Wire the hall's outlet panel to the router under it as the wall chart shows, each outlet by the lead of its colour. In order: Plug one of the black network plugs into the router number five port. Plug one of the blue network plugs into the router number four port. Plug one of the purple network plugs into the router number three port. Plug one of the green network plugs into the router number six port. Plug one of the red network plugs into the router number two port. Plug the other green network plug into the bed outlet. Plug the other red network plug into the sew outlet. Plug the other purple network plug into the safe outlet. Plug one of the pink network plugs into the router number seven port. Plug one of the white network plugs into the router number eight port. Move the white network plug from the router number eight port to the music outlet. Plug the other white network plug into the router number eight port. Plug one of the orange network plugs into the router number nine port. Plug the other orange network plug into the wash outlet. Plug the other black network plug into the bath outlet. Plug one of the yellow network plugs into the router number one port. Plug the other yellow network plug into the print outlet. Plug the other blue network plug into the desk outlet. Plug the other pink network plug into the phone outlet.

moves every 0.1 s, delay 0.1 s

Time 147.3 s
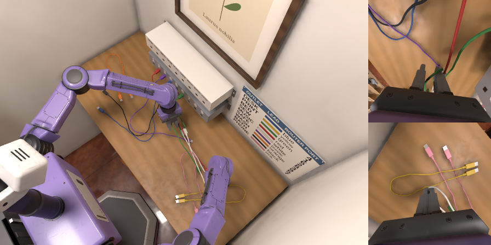C566 R532784301500599484400500497003e505685243 L489781369511596476590500544024e400713389

R496489492495489499500
R496489492495489499500
R497490492495490499500
R498492493496492499500
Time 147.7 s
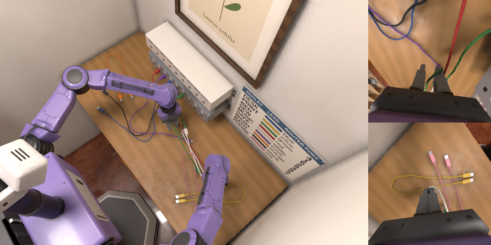C566 R530780298503598479401500484003e503682243 L489781369511596476590500543024e400713389

R499495495497494499500
hold
R500499498
R500500499499499500500
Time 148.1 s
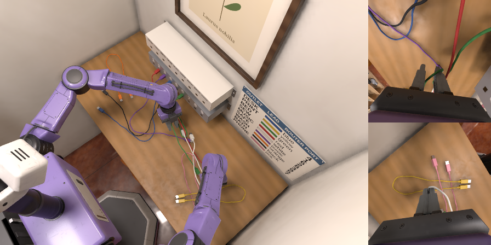C566 R530778297506597476403500476003e502681242 L489781370511596476590500543024e400713389

hold
hold
hold
R499496499500501500500
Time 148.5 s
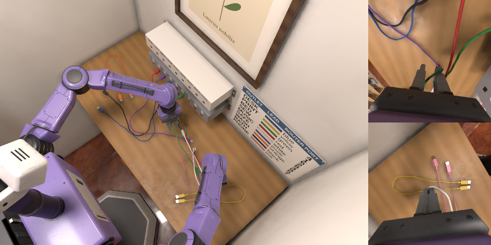C566 R530778296506597475403500475003e502681243 L489781370511596476590500544024e400713389

R499493498
R498486496500502500500
R498481495500503500500e496493491
R497476495500504500500e494491490
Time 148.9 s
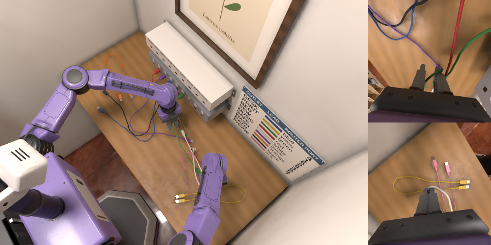C566 R529776296506597475403500476003e501679242 L489781370511596476590500544024e400713389

R497475495499504500500e493490490
R497474494499504500500
R496474494499504500500
R496473496499504500500
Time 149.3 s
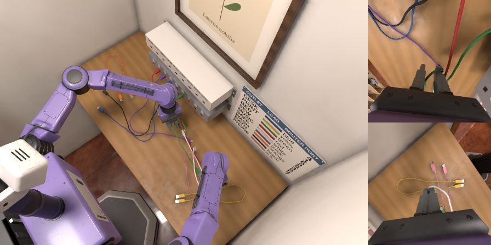C566 R528767295505597475402500481003e499676238 L489781369511596476590500543024e400713389

R495472498499504500500
R494471501499504500500
R493470504499505500500
R492470506499505500500
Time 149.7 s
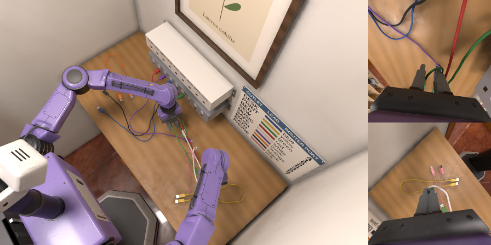C566 R526757294504597475401500485003e495672236 L489780369511596476590500543024e400713389

R491470507500505500500
R491470507500505500500e489492502
R491470507500505500500e490492502
R491470507499505500500e489492504
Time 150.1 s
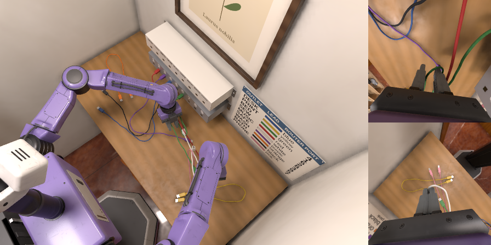C566 R524748297502597475400500491003e491668237 L489781369511596476590500543024e400713389

R492472507499504500500
R493478505499503500500
R496484503500502500500
R498491501
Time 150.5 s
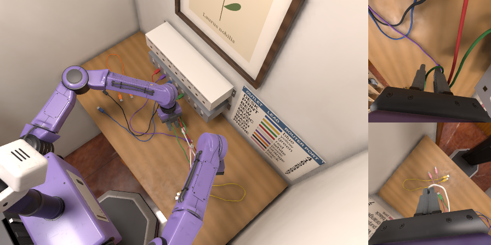C566 R520737299501597475400500496003e487665238 L489780369511596476590500543024e400713389

hold
R500498500
hold
hold
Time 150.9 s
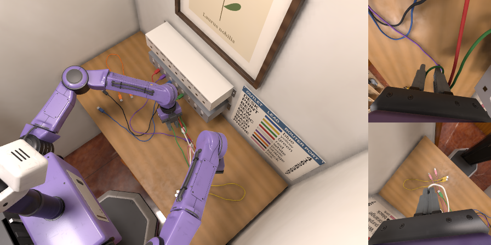C566 R520735300500597475400500497003e486665239 L489780369511596476590500543024e400713389

hold
hold
hold
hold
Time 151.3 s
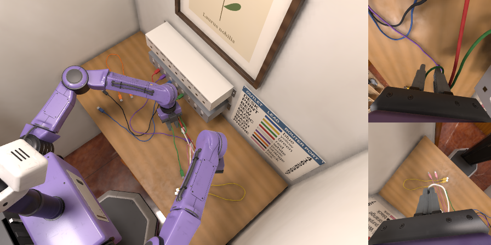C566 R520735300500597475400500497003e486665239 L489781370511596476590500544024e400713389

hold
hold
hold
hold
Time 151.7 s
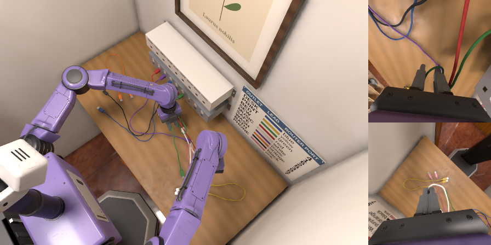C566 R520735300500597475400500497003e486665239 L489781370511596476590500544024e400713389

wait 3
L500500500500499500490
L500500500500499500490
L500500500500500500491
L500500500500500500493
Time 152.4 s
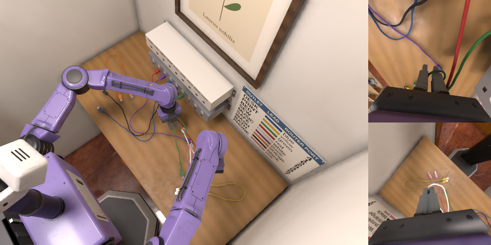C566 R520735300500597475400500497003e486665239 L489781370511596476590500544014e400713389

L500500499500500500495
hold
hold
L500499500
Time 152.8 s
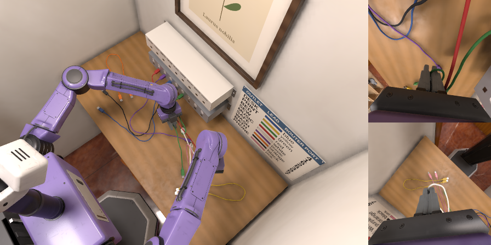C566 R520735300500597475400500497003e486665239 L489781370511596476590500544007e400713389

hold
hold
hold
hold
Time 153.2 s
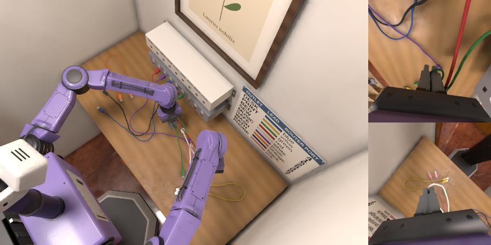C566 R520735300500597475400500497003e486665239 L489781370511596476590500544007e400713389

R501500498500501500500
R501500496500502500500
R502500493500503500500
R503500490500503500500
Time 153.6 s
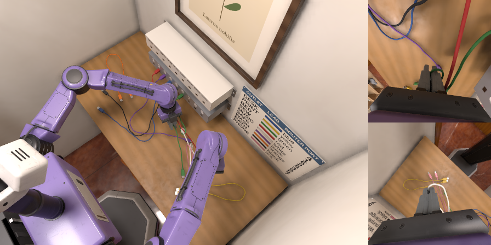C566 R520735300500597475400500498003e486665238 L489781370511596476590500544007e400713389

R504500489499504500500
R504500488499504500500
R504501487499504500500
R505501487500504500500
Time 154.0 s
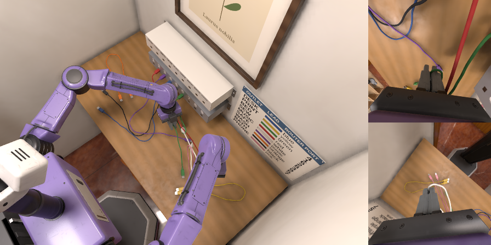C566 R521735296499597475400500503003e486664236 L489780370511596476590500544007e400713389

R505500486500504499500
R505499487499504499500
R505499488499504499500
R504499490
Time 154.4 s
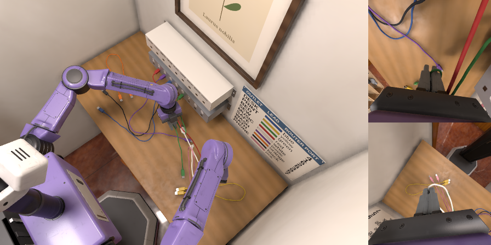C566 R522736293498597476400499508003e486664233 L489780369512596476590500544007e400713389

hold
R503498493
hold
hold
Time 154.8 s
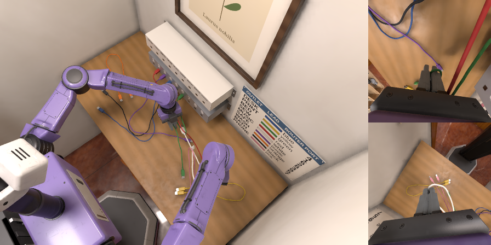C566 R522736292497597476400499510003e486664232 L489780369512596476590500543007e400713389

hold
hold
R502498497
R500497501
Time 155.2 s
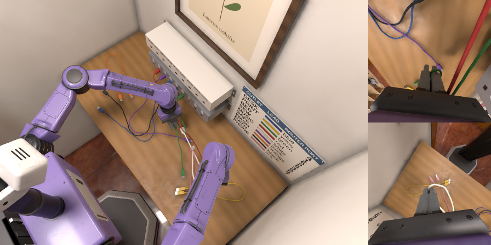C566 R522736292497597476400499510003e486664232 L489780369512596476590500543007e400713389

R497496507
R494495513
R492494518
R491492521499500500500e497502519 L499501500
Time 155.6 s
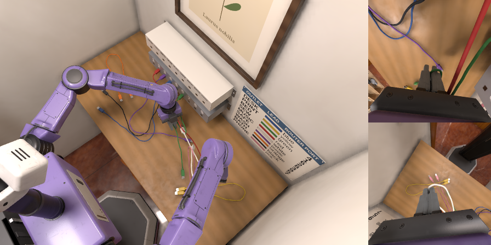C566 R521735295497597475401500510003e485664235 L489780369512596476590500544007e400713389

R490490522499501500500e496502519 L498502497499498500500
R490487521 L497503494498496499500
R490485520499502500500 L496505491497495499500
R490482519499502500500 L496506489496493498500
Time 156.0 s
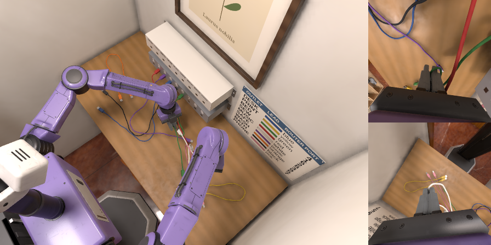C566 R518732302497597474401500511003e484664242 L488781369512596476589500546007e399713389

R490482519498502500500 L495507488496493498500
R491482518498502500500 L495508488496492497500
R491483518 L495508487496492497500
R492483518499502500500 L495508487496492497500
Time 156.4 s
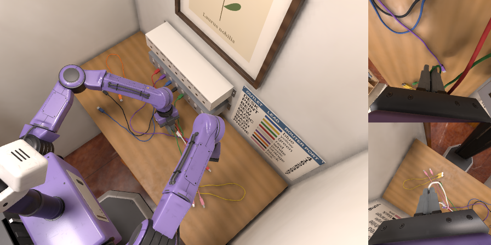C566 R515726309496596472401500513003e481664249 L487783365517595472585500553007e396714391

R492484517499502501500 L496507486496493497500
R492485516499502501500 L498507486496493497500
R492486516499502500500 L500507486496493498500
R492487515499502500500 L501507486497493498500
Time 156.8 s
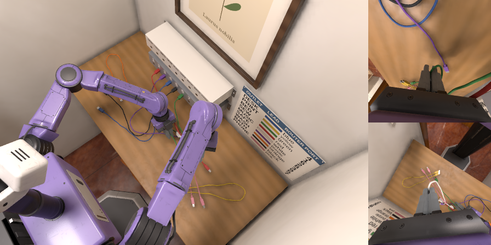C566 R512720315495596471401500516003e478666256 L485786360523593470579500561007e393715392

R492487515 L501507486497493497500
R493488513500502500500 L501507486497493497500
R494490511500501500500 L501507486497494497500
R496494508 L502507486497494497500
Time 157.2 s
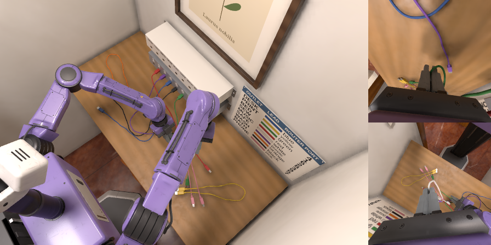C566 R510715321495595470402500518003e476668262 L485789355528591468574500568007e392716392

R498497504 L502507486497493497500e499506501
L502507487498493497500
L501507487498493497500
L501507487498494498500
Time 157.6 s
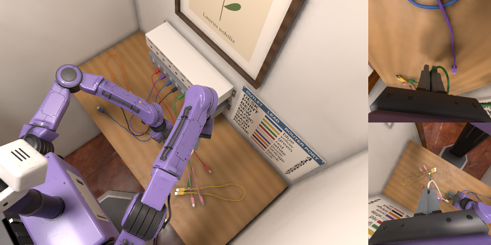C566 R509714323494595470402500518003e475669264 L486792350534588468568500573007e392717393

L501505489498495498500
L501503493
hold
hold
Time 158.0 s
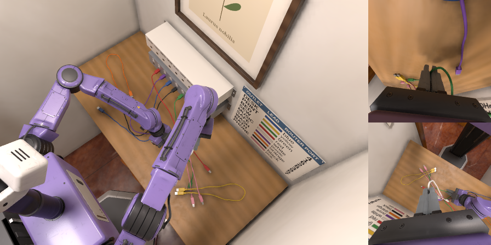C566 R509714323494595470402500518003e475669264 L487794347538587468563500578007e392717392

L500500499
hold
hold
R499498499500501500500 L500501499
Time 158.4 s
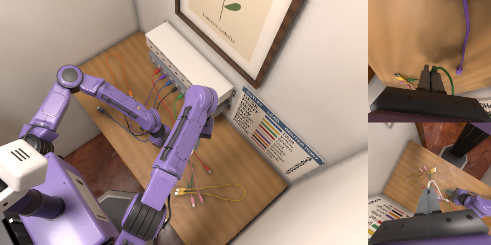C566 R509714323494595470402500518003e475669264 L487794346538587468563500578007e392717392

R498496499501502500500 L500502499
R498493498502504499500 L500504497
R497491497504505499500 L500505496
R497489496505506499500 L500506494
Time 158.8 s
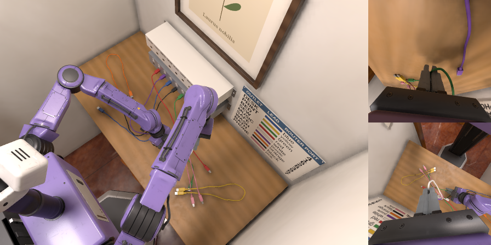C566 R508712323494596472402500521003e475668263 L487795346538587468563500578007e392717392

R496488495505506499500 L500506494
R496487495505506499500 L501506494
R496487495504506499500 L501506494
R497488496504506499500 L501506495
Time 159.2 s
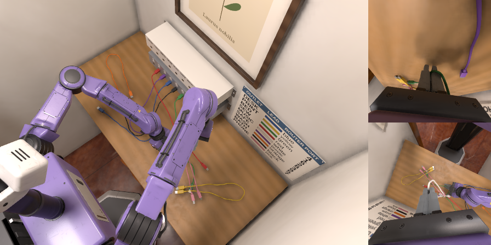C566 R507708321494597478404500528003e473665259 L487797344538587468563500577007e394718392

R497488496504506499500 L500506495
R497491497504505499500 L500505496
R498493498 L500504497
R499497499 L500502498
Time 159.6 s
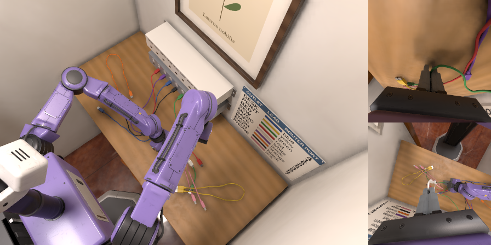C566 R506704320494598483406500535003e472662255 L487799342538587468563500578007e395718391

hold
hold
hold
hold
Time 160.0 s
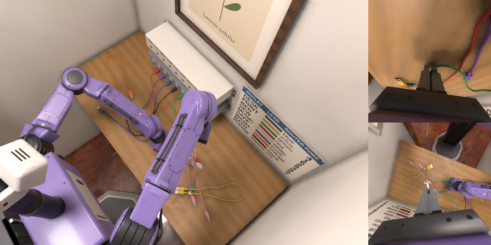C566 R506704320494598484406500535003e471662255 L487799342538587468563500578007e396718391

hold
hold
hold
hold
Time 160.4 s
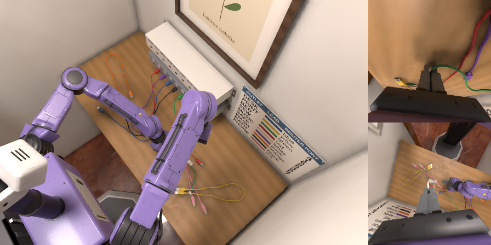C566 R505704320494598484406500535003e471662255 L487799342538587468563500578007e396718391

hold
hold
hold
hold
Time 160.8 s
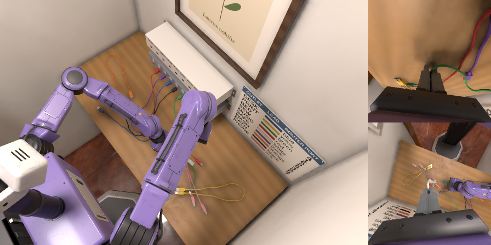C566 R505704320494598484406500535003e471662255 L487799342538587468563500578007e396718391

hold
hold
hold
hold
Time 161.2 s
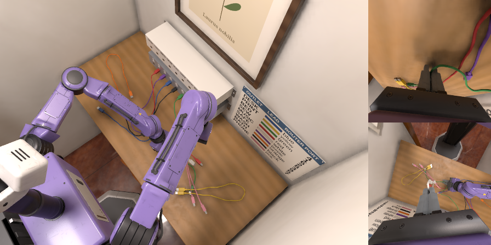C566 R505704320494598484406500535003e471662255 L487799342538587468563500578007e396718391

hold
hold
R504500500501502500500 L497497501
R509500500501504499500 L494494504500502500500
R517501500502508499500 L489491508500505500500
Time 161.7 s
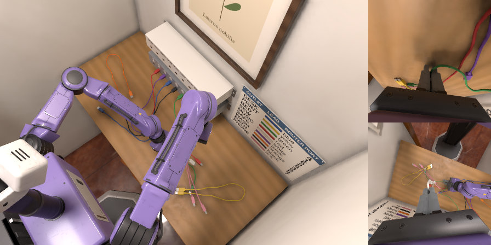C566 R506704320494599484406500535003e471662255 L487799342538587468563500578007e396718391

R524502501502510499500 L485489512500507500500
R529503503503513499500 L480491516500508500500e474505508
R531504504503515498500 L478495519500508501500
R530504506504517497500 L477500521501509501500
